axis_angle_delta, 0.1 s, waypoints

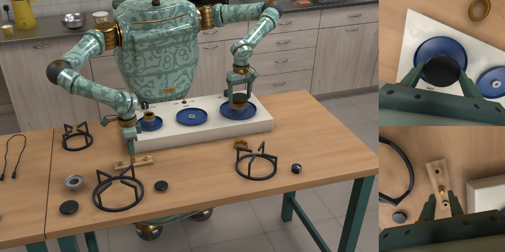R 479 -300 69, -1 0 -100, -99 17 1, 28. L 419 217 137, 0 -1 -100, -6 -100 1, 77. Base. Camera 1706 -597 947, -77 34 -53, 43 90 -4

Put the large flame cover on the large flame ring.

right position: 0.0 0.1 -1.1; rotation: 0.19 -0.31 -0.93 0.4
left position: -0.8 0.0 -0.2; rotation: 0.12 -0.36 0.93 0.5; gripper: 6.6
base: 0.0 0.0 0.1
